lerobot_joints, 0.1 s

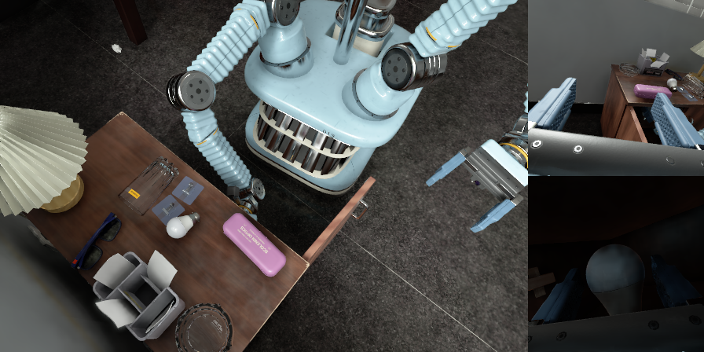R joints 8 89 23 89 -36 -90 149, 661 50 354, 87 31 38, 37 -93 -9, 84. L joints 55 -10 -1 135 88 70 41, 410 387 629, 92 -37 -10, -37 -93 4, 94. Torso joints 103. Camera 787 216 1184, -38 -22 -90, -54 84 2
{"right_j1.pos": 8.0, "right_j2.pos": 88.9, "right_j3.pos": 22.6, "right_j4.pos": 89.1, "right_j5.pos": -35.8, "right_j6.pos": -90.1, "right_j7.pos": 148.8, "right_grip.pos": 89, "left_j1.pos": 55.0, "left_j2.pos": -10.4, "left_j3.pos": -0.9, "left_j4.pos": 134.9, "left_j5.pos": 87.7, "left_j6.pos": 70.0, "left_j7.pos": 40.6, "left_grip.pos": 100, "t1.pos": 103.2}

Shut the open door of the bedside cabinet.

{"right_j1.pos": 9.4, "right_j2.pos": 86.3, "right_j3.pos": 22.6, "right_j4.pos": 96.9, "right_j5.pos": -34.8, "right_j6.pos": -92.2, "right_j7.pos": 145.8, "right_grip.pos": 89, "left_j1.pos": 55.0, "left_j2.pos": -10.4, "left_j3.pos": -0.9, "left_j4.pos": 134.9, "left_j5.pos": 87.7, "left_j6.pos": 70.1, "left_j7.pos": 40.6, "left_grip.pos": 100, "t1.pos": 103.2}
